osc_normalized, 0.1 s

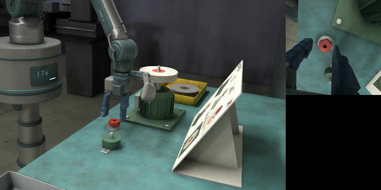R 659 -24 45, 1 0 -100, 95 30 1, 58. Camera 1328 -778 489, -57 75 -33, 78 62 5

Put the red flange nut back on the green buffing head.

[-0.009, -0.003, -0.029, 0.000, 0.000, 0.000, -0.30]
